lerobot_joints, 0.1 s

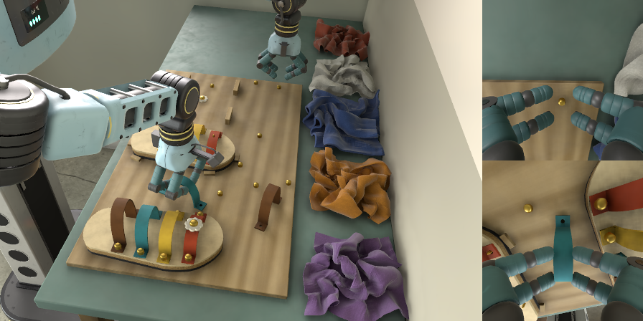R joints 92 44 -116 115 -100 67 2, 397 -147 44, 0 0 -100, -32 -95 0, 16, tips 19 -16 108, 19 17 108, -19 17 108, -19 -16 109. L joints 81 43 -101 68 -90 71 25, 562 309 33, 0 0 -100, 100 0 0, 20, tips 18 18 109, 19 -18 109, -19 -18 109, -19 18 109. Torso joints 703. Base. Camera 569 -697 663, -7 72 -69, 99 14 4
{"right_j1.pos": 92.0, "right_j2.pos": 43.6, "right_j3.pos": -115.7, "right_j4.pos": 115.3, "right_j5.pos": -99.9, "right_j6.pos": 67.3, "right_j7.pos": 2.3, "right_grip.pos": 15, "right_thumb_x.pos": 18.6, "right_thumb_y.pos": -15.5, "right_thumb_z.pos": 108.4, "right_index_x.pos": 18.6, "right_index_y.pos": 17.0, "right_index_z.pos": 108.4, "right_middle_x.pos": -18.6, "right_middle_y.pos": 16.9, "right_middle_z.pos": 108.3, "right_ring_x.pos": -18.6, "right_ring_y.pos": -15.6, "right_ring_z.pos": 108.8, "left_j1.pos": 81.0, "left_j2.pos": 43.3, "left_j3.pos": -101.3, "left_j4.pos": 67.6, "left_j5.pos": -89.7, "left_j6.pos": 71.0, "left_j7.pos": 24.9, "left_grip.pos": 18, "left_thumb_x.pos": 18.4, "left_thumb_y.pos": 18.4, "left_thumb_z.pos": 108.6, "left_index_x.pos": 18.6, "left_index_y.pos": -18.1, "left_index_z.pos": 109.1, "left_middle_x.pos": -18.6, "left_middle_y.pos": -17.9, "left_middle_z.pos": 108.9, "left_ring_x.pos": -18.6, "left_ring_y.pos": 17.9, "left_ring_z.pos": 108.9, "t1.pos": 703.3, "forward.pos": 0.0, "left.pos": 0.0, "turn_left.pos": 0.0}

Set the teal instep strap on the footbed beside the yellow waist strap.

{"right_j1.pos": 92.3, "right_j2.pos": 43.7, "right_j3.pos": -115.5, "right_j4.pos": 115.5, "right_j5.pos": -99.5, "right_j6.pos": 67.6, "right_j7.pos": 2.5, "right_grip.pos": 1, "right_thumb_x.pos": 18.6, "right_thumb_y.pos": -11.6, "right_thumb_z.pos": 105.7, "right_index_x.pos": 18.6, "right_index_y.pos": 10.0, "right_index_z.pos": 104.6, "right_middle_x.pos": -18.6, "right_middle_y.pos": 10.8, "right_middle_z.pos": 104.5, "right_ring_x.pos": -18.6, "right_ring_y.pos": -9.7, "right_ring_z.pos": 104.9, "left_j1.pos": 81.0, "left_j2.pos": 43.3, "left_j3.pos": -101.3, "left_j4.pos": 67.6, "left_j5.pos": -89.7, "left_j6.pos": 71.0, "left_j7.pos": 24.9, "left_grip.pos": 19, "left_thumb_x.pos": 18.4, "left_thumb_y.pos": 18.3, "left_thumb_z.pos": 108.5, "left_index_x.pos": 18.6, "left_index_y.pos": -18.4, "left_index_z.pos": 109.3, "left_middle_x.pos": -18.6, "left_middle_y.pos": -18.2, "left_middle_z.pos": 109.1, "left_ring_x.pos": -18.6, "left_ring_y.pos": 18.2, "left_ring_z.pos": 109.1, "t1.pos": 703.3, "forward.pos": 0.0, "left.pos": 0.1, "turn_left.pos": 0.0}
